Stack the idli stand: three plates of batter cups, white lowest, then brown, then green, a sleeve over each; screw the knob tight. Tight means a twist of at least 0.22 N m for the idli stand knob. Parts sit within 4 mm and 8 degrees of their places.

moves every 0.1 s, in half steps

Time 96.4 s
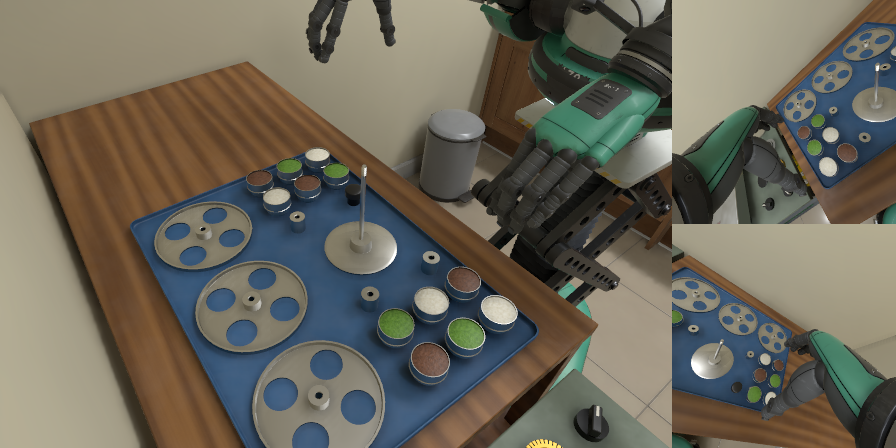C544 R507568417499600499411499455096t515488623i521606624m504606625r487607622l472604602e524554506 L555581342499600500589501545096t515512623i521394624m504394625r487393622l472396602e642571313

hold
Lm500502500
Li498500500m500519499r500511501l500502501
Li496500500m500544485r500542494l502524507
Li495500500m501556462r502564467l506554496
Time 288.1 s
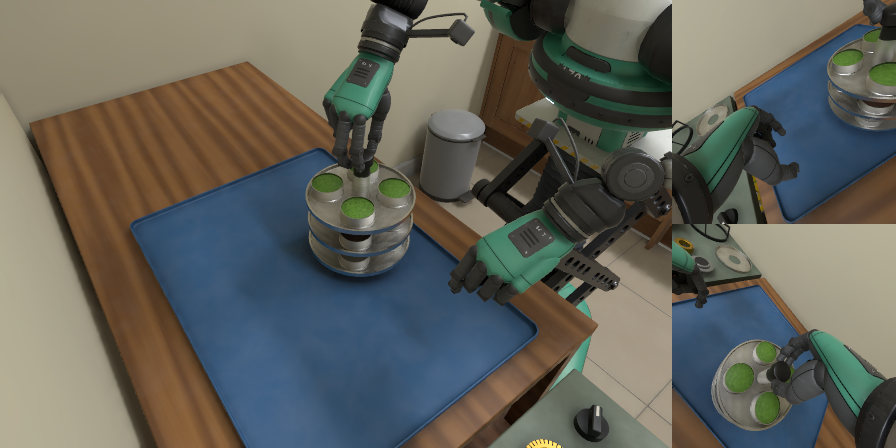C544 R509595385500600500435500424028t516526624i524568625m506569625r490541557l479541552e521550490 L546619343489597523589500545031t515485624i515421625m506457574r491460566l479461560e653559314

R497498500501590501500t500507499i500497499m500496499
R497498500501570501500t499500500i499500500m499500500r501500501l500499500
R499498501500526500500t500499500i500501500m500501500e505486480
R500498503500474500500t500501500m500501500
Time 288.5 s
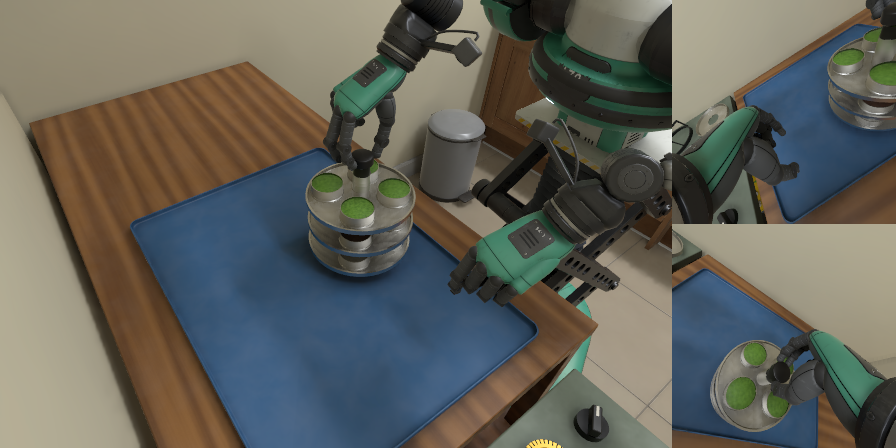C544 R509595385500600500413500451031t515523624i524569625m506570625r491541558l478540552e523546482 L546619343489597523590499545031t515485624i515421625m506457574r491460566l479461560e653559314

R500500503501434499500t501501500
R500500503500410497500t500500499i500502500m500502500
R500500500500400497500t500494499i500506500m500505500r499499502l501500502
R501500499499398499500t499494500i500506500m500505500r499499504l501499503e493540524
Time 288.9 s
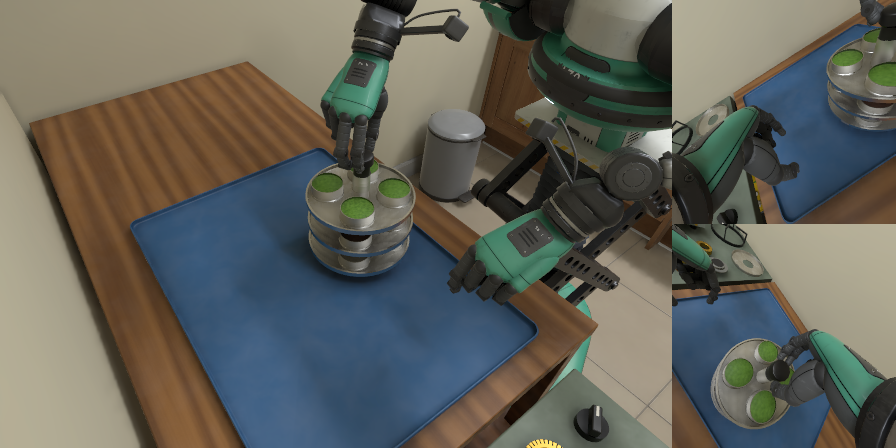C544 R509595385500600501452501412034t516523624i524572625m506572625r491541558l478540552e521552491 L546619344489597523590500545031t515485624i515421625m506457574r491460566l479461560e653560314

R501500499497398497500i500504500
R500500500497400497500i500501500l500499505
R500500500497400497500i500499500r500500502l500500504
R501502499497398497500t500501500r500500502e497530436
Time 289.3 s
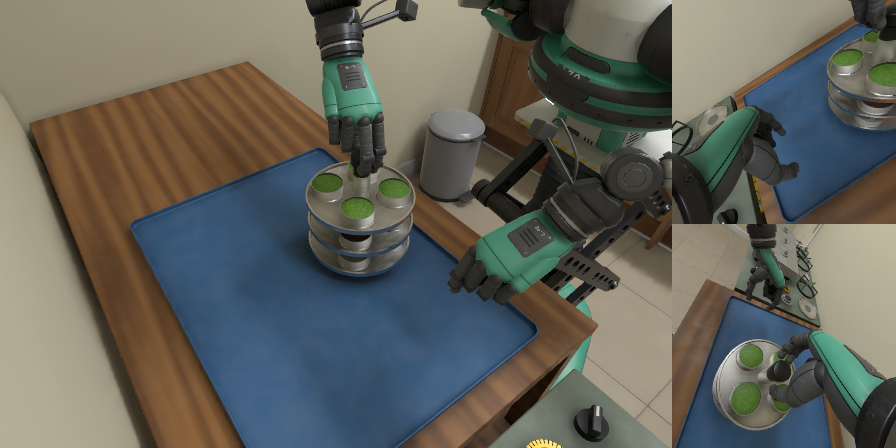C544 R509595385500600501533501406043t515518624i524576625m506575625r490540562l479539558e520561487 L546619344489597523589500545031t515485624i515421625m506457574r491460566l479461560e653560314

R500500497497396497500r500500502
R500498497497396500500r500500502l500500502
R501500499497406500500t500505500i500495500m500495500r500500503
R503500500500428500500t500510500i500490500m500490500r500500502e523488416
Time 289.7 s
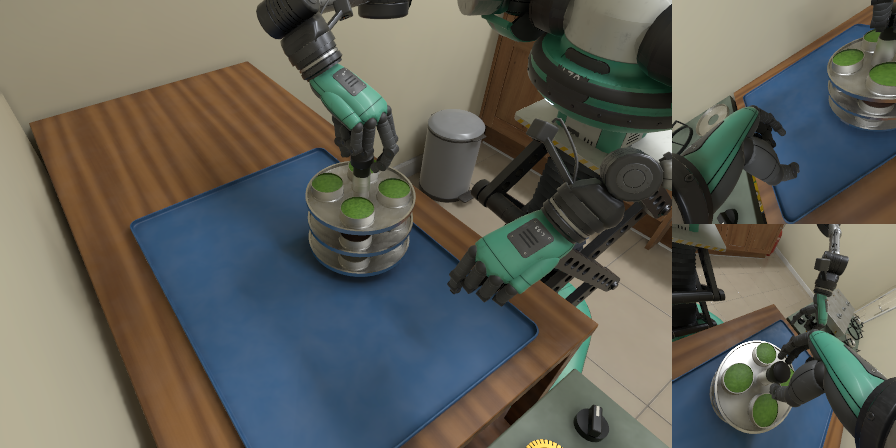C544 R509595385501600499587499451038t515520624i524573625m506573625r490540565l478539560e522564468 L546619343489597523589500545031t515485624i515421625m506457574r491460566l479461560e653560314

R501500501501454501500t500512500i500488500m500488500
R501498501501478501500t500505500i500495500m500495500
Rt500504499i499501500m500501499r500500499l501500499
Rt500511497i499499499m500499498r500500497l501500497
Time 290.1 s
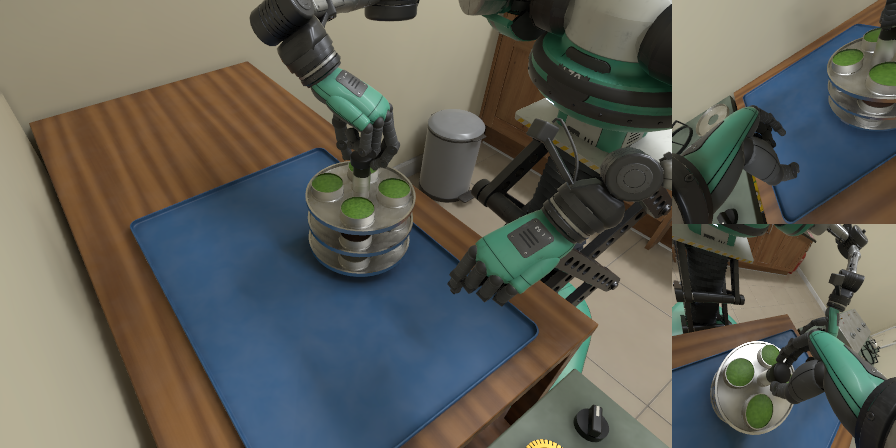C544 R509595385501600500593499464030t516523625i524568626m506569625r490540565l479539559e524562460 L546619343489597523589500545031t515485624i515421625m506457574r491460566l479461560e653560314

Rt501517495i499496498m500496497
R500502500500504500500t501524492i499491497m500490496r500500497
R503506500500508500500t502531488i498486495m500486494r500500497l501500497
R503512500500516500500
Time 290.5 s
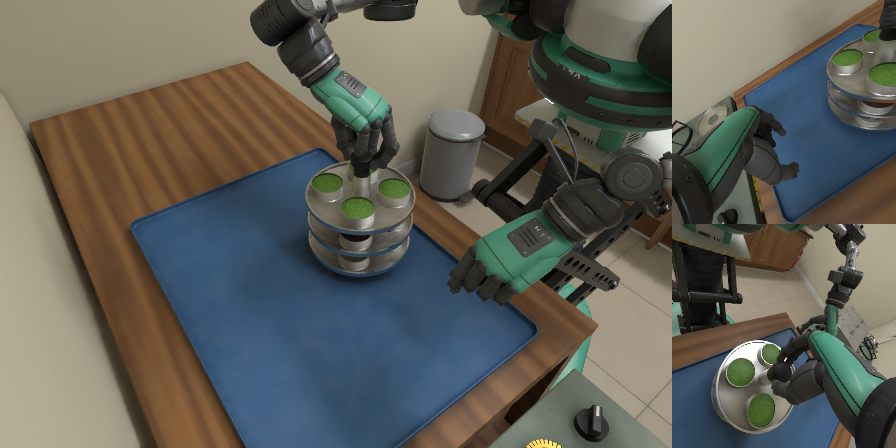C544 R508596385501600500592500461027t515526624i524567625m506569624r490540562l479539556e524563461 L546619343489597523589500545031t515485624i515421625m506457574r491460566l479461560e653560314

R501514499500528500500t503533487i498484495m500483494r500500497
R501514499501536501500r500501497l500500498
R501516499501540501500i498485496m499484495l500500498
R500516497500540500500t506534487r500501497l500501498
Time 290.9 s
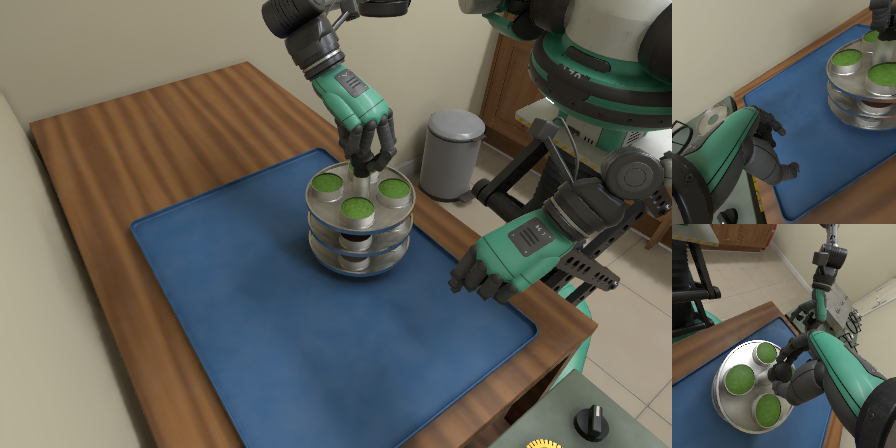C544 R509596385500600500578500438027t513525624i524566624m506568624r490541558l479539553e521564470 L546619344489597523589500545031t515485624i515421625m506457574r491460566l479461560e653560314

R500518497501540499500
R499518499501540499500
R499518499501540499500r499501499l500501499
R499518499500540500500
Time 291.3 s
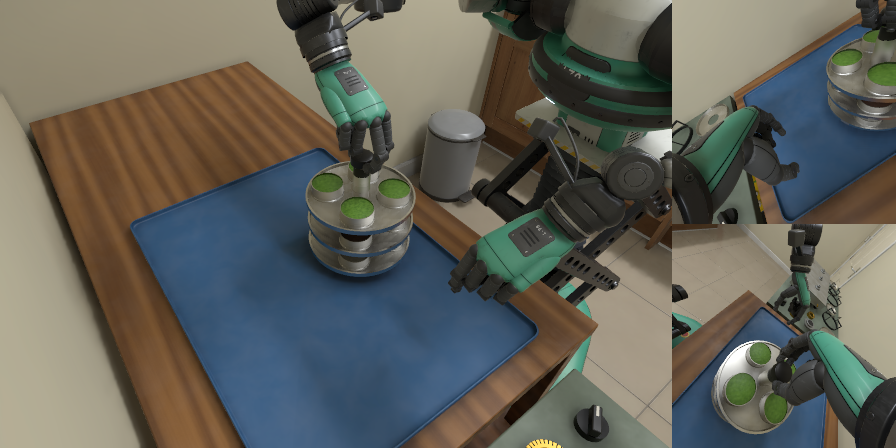C544 R509596385500600499557499418026t514525624i524566624m506568624r490541557l479540552e520565478 L546619344489597523589500545031t515485624i515421625m506457574r491460566l479461560e653560314

R499518499501540501500
R499518499503540500500r500501499l500501499
R497518497501540499500
R497520497501540499500
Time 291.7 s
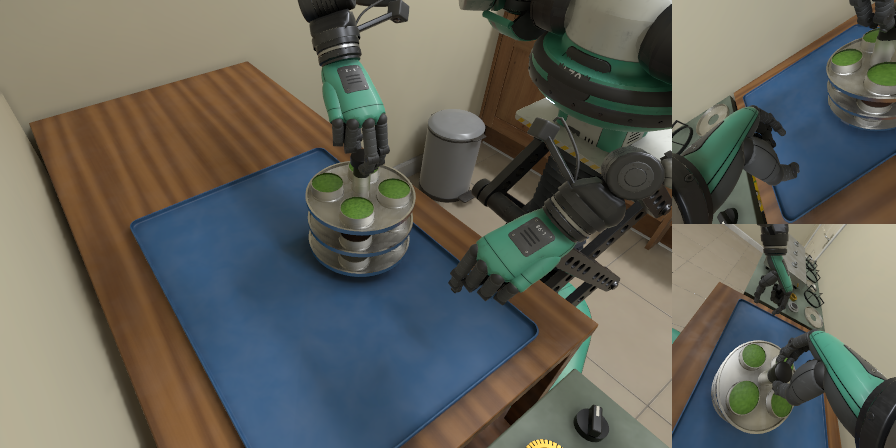C544 R509596385500600499531499405026t513525624i524566624m506568624r490542556l478541551e519564485 L546619344489597523589500545031t515485624i515421625m506457574r491460566l479461560e653560314

R497520497503540500500
R497518497503540500500
R496518499501540499500t508535487r500501500
R496520499500540500500
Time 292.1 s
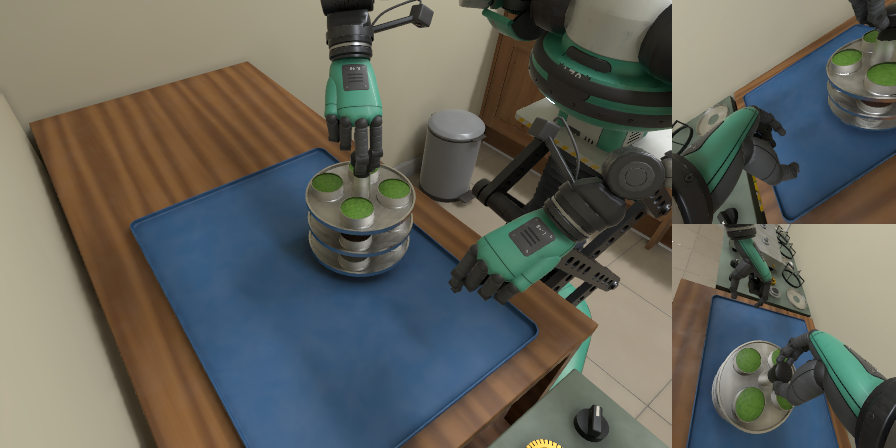C544 R509596385500600499503499400026t513525624i524566624m506568624r490543556l478541551e520562490 L546619344489597523589500545031t515485624i515421625m506457574r491460566l479461560e653560314

R496520499501540501500
R496520499503540500500
R496520499501542499500
R494520500501538499500t510535487
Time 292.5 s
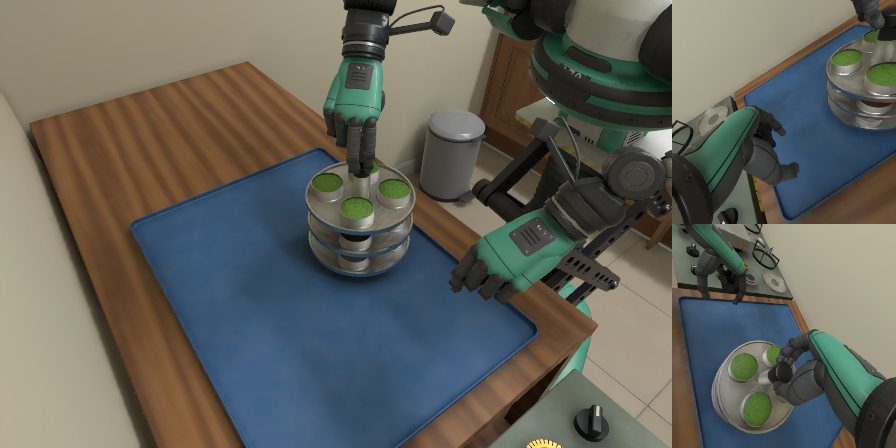C544 R509596384500600499475499403026t511525624i524565624m506568624r490543556l478541551e520560492 L546619344489597523589500545031t515485624i515421625m506457574r491460566l479461560e653560314

R494520500503526500500
R494520500503518500500t512535486
R494520500501516499500
R494520500501516499500
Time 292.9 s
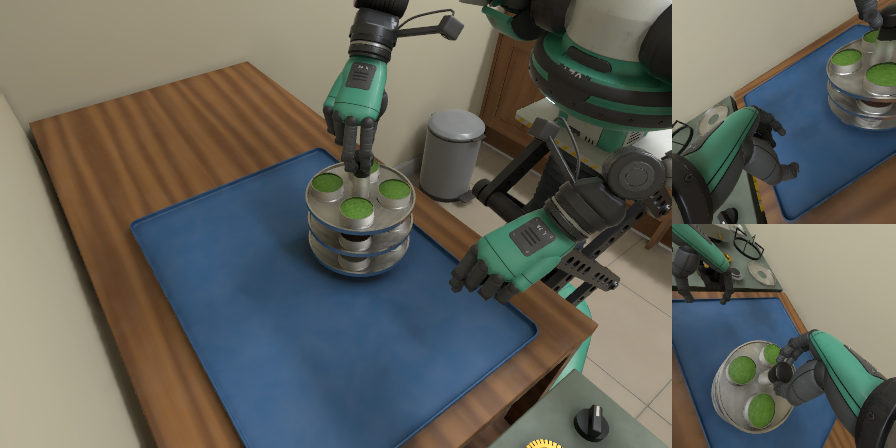C544 R509596384500600499465499407026t511525624i524565624m506568624r490543556l478541551e520558492 L546619344489597523589500545031t515485624i515421625m506457574r491460566l479461560e653560314

R494520500503516500500
R496520499503516500500
R497520500501514499500
R497520500501514499500
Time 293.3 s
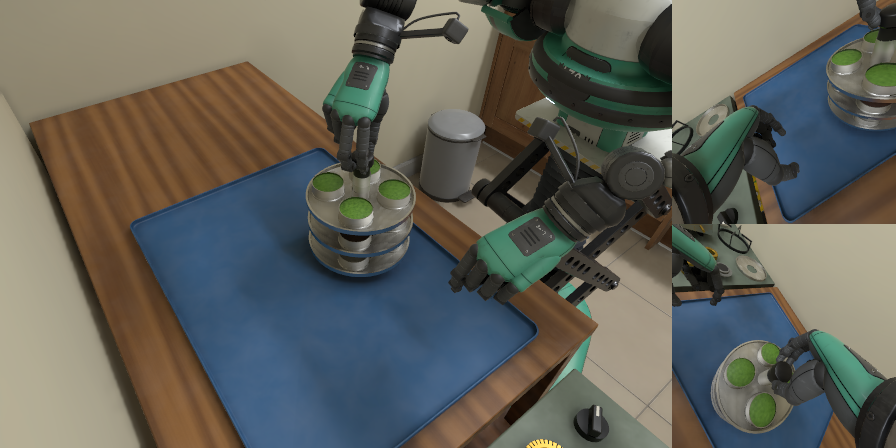C544 R509596384500600499455499411026t514526624i524566625m506568624r490543556l478541551e520558491 L546619344489597523589500545031t515485624i515421625m506457574r491460566l479461560e653560314

R497520500504516499500
R497520500504516499500
R497520500501514499500
R496520501501520499500
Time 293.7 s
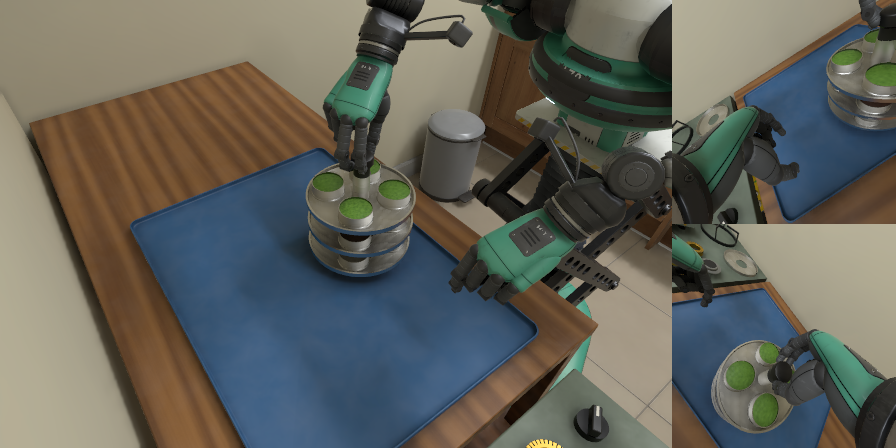C544 R509596384500600499446499416026t514526624i524566625m506568624r490543556l478541551e520557490 L546619344489597523589500545031t515485624i515421625m506457574r491460566l479461560e653560314

R496520501503530500500t511535486i497485495
R497520500503534500500
R496520501503526500500
R496502499500494500500
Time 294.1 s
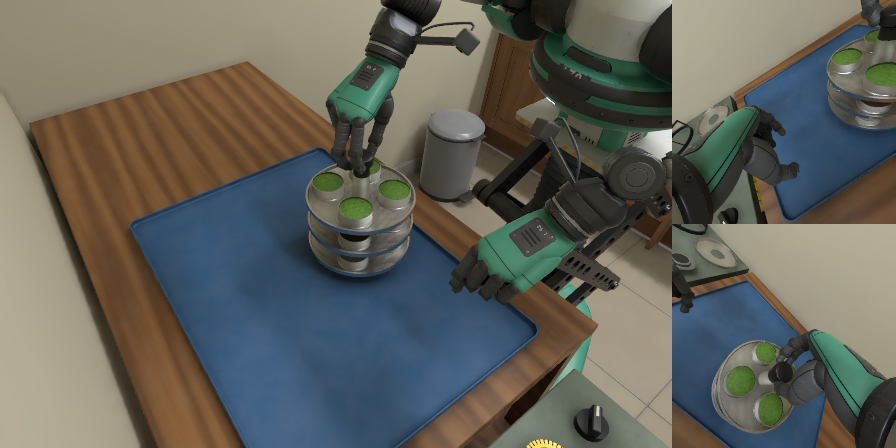C544 R509596384499600499432499426026t510526623i524565624m506569625r490543556l478541551e520556488 L546619344489597523589500545031t515485624i515421625m506457574r491460566l479461560e653560314

Rt516535486m499483494
hold
hold
hold
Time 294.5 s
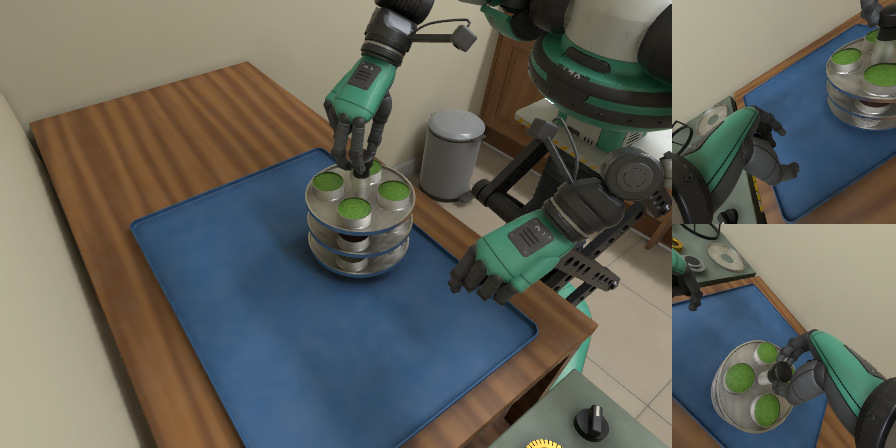C544 R509596384499600499438499422026t514526624i524566625m505568625r490543556l478541551e520556489 L546619343489597523589500545031t515485624i515421625m506457574r491460566l479461560e653560314

R499504501501488499500t513533487i497486495m500485494
R499504501501478499500t510523492i498490497m500489496
R500502500501484499500t503508498i499496499m500496499
Rt498499500i500499500m500501500
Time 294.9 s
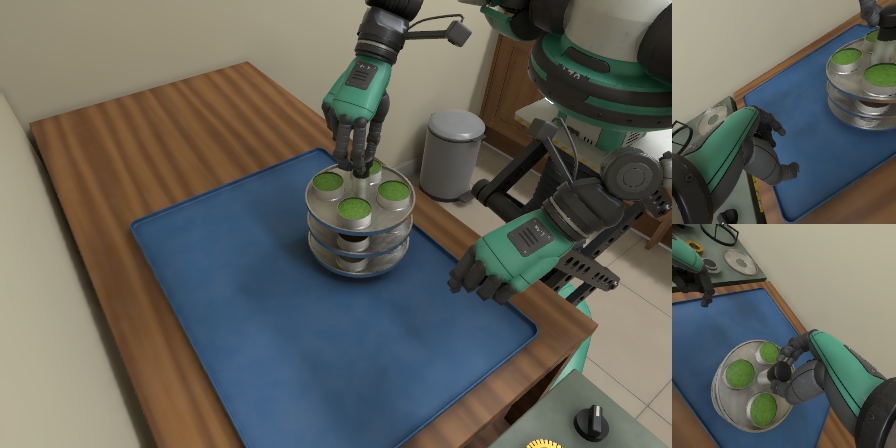C544 R509596384500600500447500415028t516525624i524567625m505568625r490543556l478541551e520557490 L546619344489597523589500545031t515485624i515421625m506457574r491460566l479461560e653560314

Rt497499500i500501500m500502500
Rt498499500m500502500
Rt499499500i500502500m500503500
R499502501t500494500i500506500m500506500r500499501l500499501
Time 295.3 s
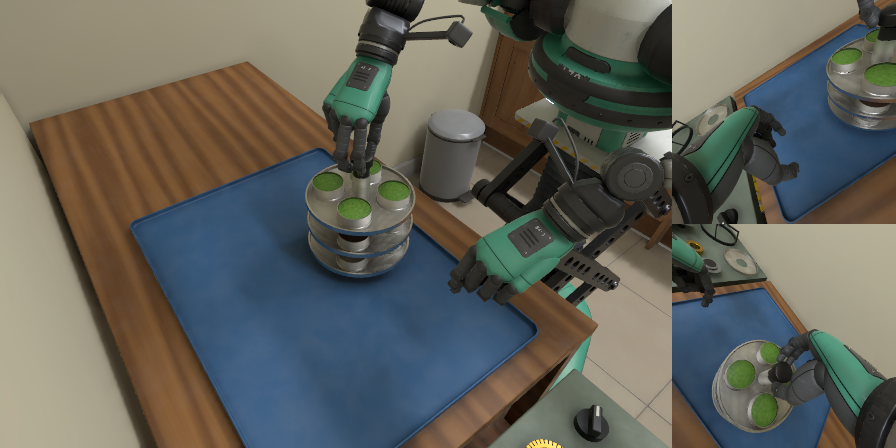C544 R509596384500600500447500415033t514522624i524569625m505571625r490543556l478541551e520557490 L546619343489597523589500545031t515485624i515421625m506457574r491460566l479461560e653560314

Rt501488500i500513500m500511500r500500503l501497503
Rt501491500i500510500m501508500r500498506l500499504
Rt501496500i500505500m501503500r500499504l500499503
R499496501r500498506l500500505
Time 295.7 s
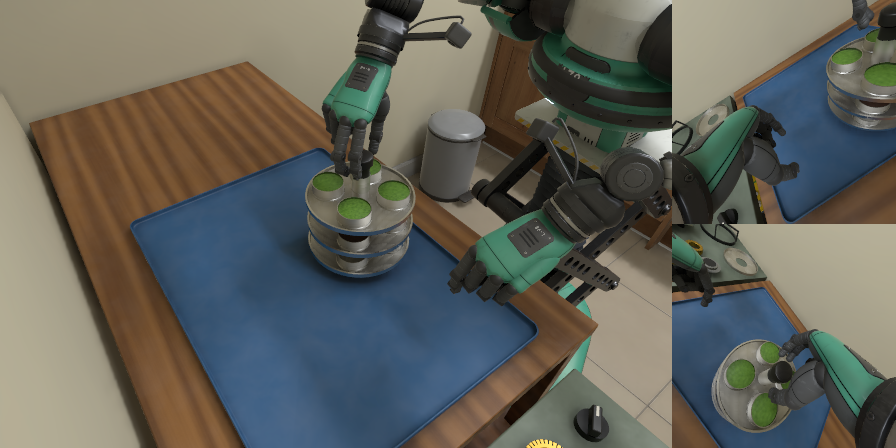C544 R509596384500600500447500415051t515513624i524580625m506580625r490541561l478540555e520557490 L546619343489597523589500545031t515485624i515421625m506457574r491460566l479461560e653560314

R494486509r500499505
R488472519500502500500r500498503l501500504
R477456533501512501500r500500502
R466448547501526501500e508472530
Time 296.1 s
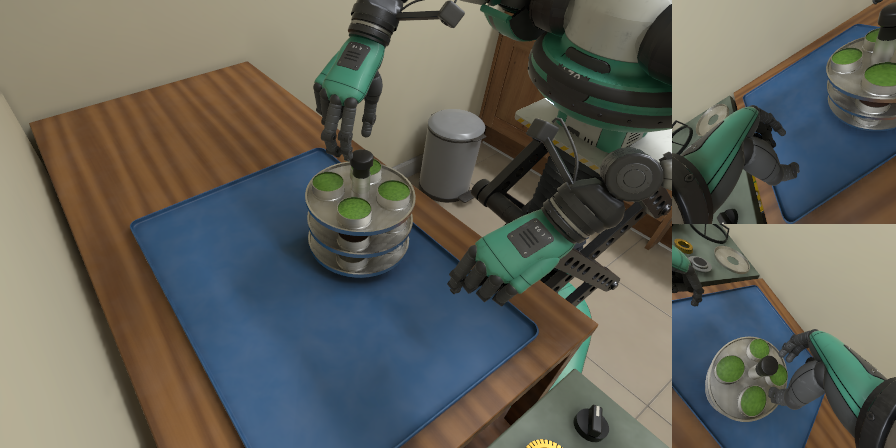C544 R505589389500600500441500419050t515514624i524579625m506579625r490540565l479539559e521556493 L546619343489597523589500545031t515485624i515421625m506457574r491460566l479461560e653560314

R459452557500540500500e509472534
R456462560500548500500e509476531
R456472560500548500500
R459478555501542501500
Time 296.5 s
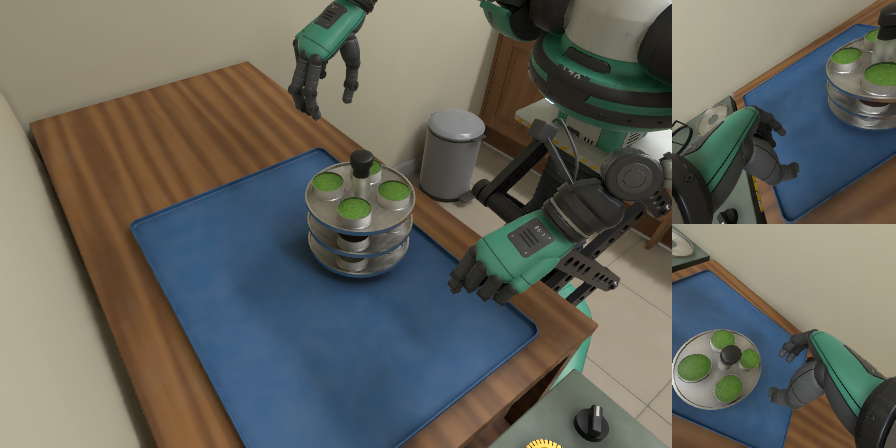C544 R496582402500600499418500443050t515514624i524579625m506579625r490540566l479539559e523551500 L546619343489597523589500545031t515485624i515421625m506457574r491460566l479461560e653560314

R467482543503532500500
R477488533503522500500
R485492521500512500500
R490496513500506500500
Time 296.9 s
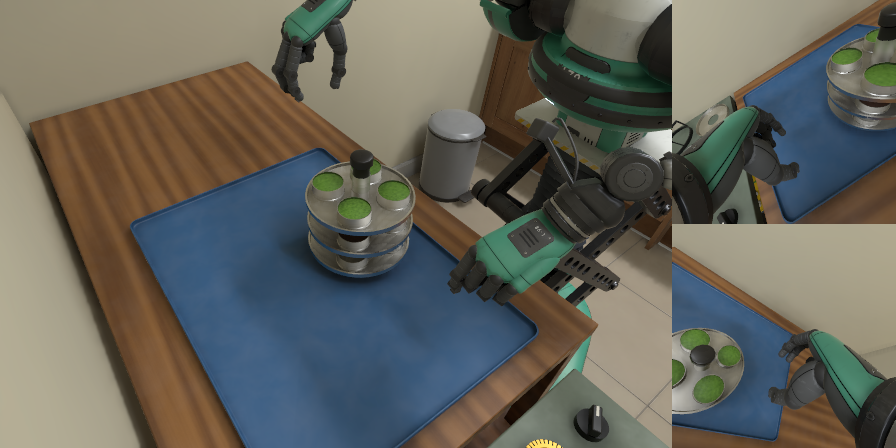C544 R491579408500600500411500455050t515514624i524579625m506579625r490540566l479539559e524550503 L546619343489597523589500545031t515485624i515421625m506457574r491460566l479461560e653560314

R496498507
R497498503
hold
hold
hold
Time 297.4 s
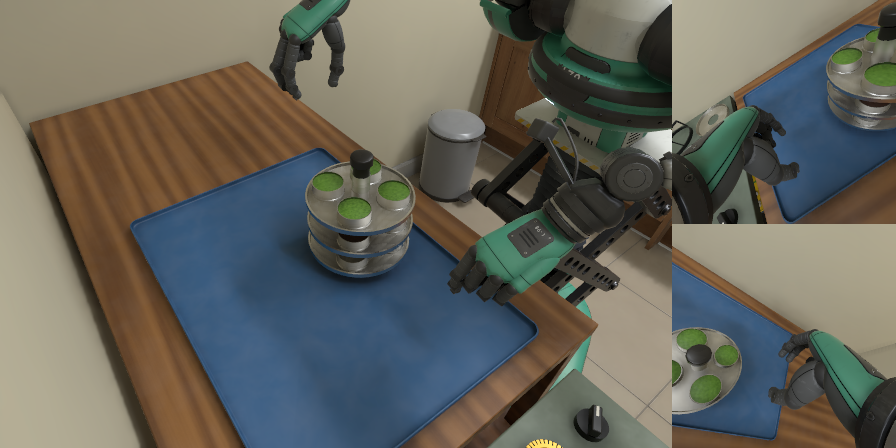C544 R491579409500600500410500456050t515514624i524579625m506579625r490540566l479539559e524550503 L546619343489597523589500545031t515485624i515421625m506457574r491460566l479461560e653560314

R501500501
hold
R500500500500502500500
hold
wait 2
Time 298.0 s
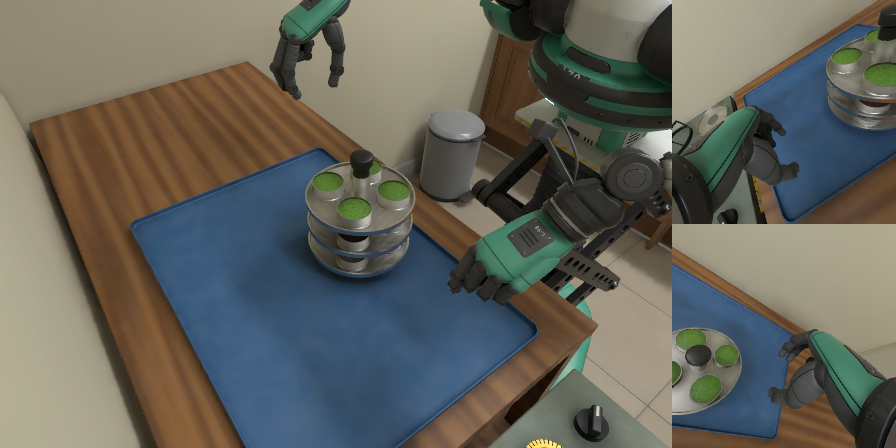C544 R491579409500600500410500457050t515514624i524579625m506579625r490540566l479539559e524550503 L546619343489597523589500545031t515485624i515421625m506457574r491460566l479461560e653560314

hold
hold
hold
hold
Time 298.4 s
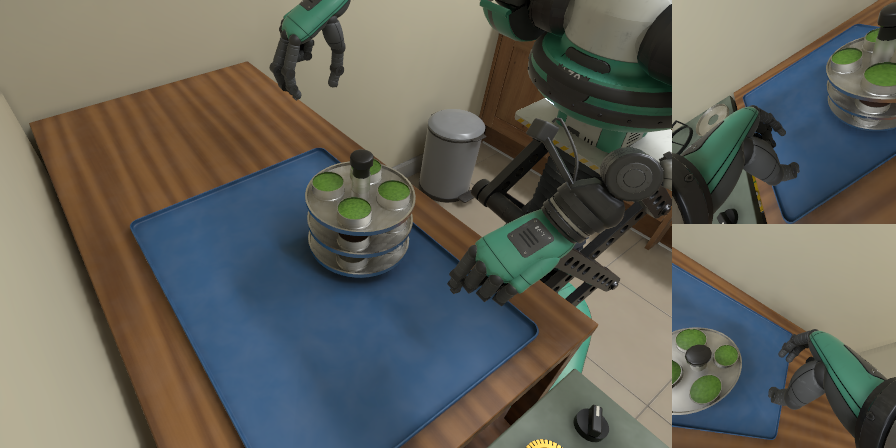C544 R491579409500600500410500457050t515514624i524579625m506579625r490540566l479539559e524550503 L546619343489597523589500545031t515485624i515421625m506457574r491460566l479461560e653560314

hold
hold
hold
hold
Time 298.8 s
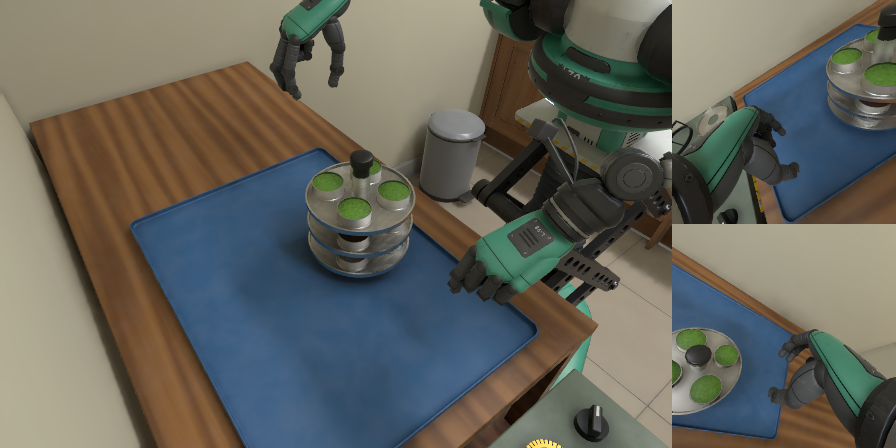C544 R491579409500600500410500457050t515514624i524579625m506579625r490540566l479539559e524550503 L546619343489597523589500545031t515485624i515421625m506457574r491460566l479461560e653560314

done
